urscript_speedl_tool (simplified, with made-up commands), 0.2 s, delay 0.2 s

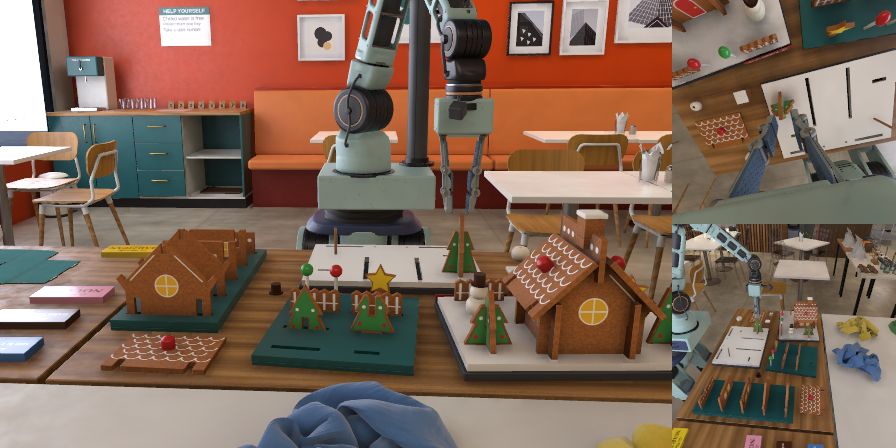R 222 221 1064, 0 100 0, -100 0 5, 25. Base. Camera 382, 0 24 97, 100 1 0

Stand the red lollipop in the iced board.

speedl(in_tool([0.136, 0.170, 0.054, 0.01, -0.01, -0.65]), a=5)
rq_move(184)
set_base([0.000, 0.000, 0.00])
